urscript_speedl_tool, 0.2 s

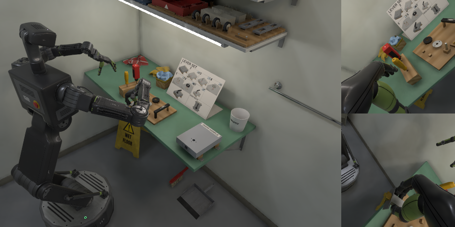R -216 1030 1357, 5 100 9, -88 0 47, 15, tips 15 32 124, 23 61 125, 6 62 125, -10 43 56, -22 42 51. L -408 913 1573, 0 100 0, -85 0 -53, 96, tips 15 12 123, 21 -106 124, 4 -106 125, -13 -107 122, -28 -104 102. Base. Camera 1147, 2 63 78, 100 -4 0

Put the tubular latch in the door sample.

speedl(in_tool([0.000, 0.011, -0.003, 0.01, 0.00, 0.00]), a=5) # right
rq_move(254) # right
set_thumb([0.005, 0.008, -0.003]) # right
set_index([0.002, -0.006, -0.003]) # right
set_middle([-0.003, -0.005, -0.001]) # right
set_ring([0.000, 0.000, 0.000]) # right
set_little([0.000, 0.000, 0.000]) # right
speedl(in_tool([-0.011, 0.007, 0.000, 0.01, 0.01, 0.00]), a=5) # left
rq_move(0) # left
set_thumb([0.000, 0.000, 0.000]) # left
set_index([0.000, 0.000, 0.000]) # left
set_middle([0.000, 0.000, 0.000]) # left
set_ring([0.000, 0.000, 0.000]) # left
set_little([0.000, 0.000, 0.000]) # left
set_base([0.006, -0.025, -0.07])
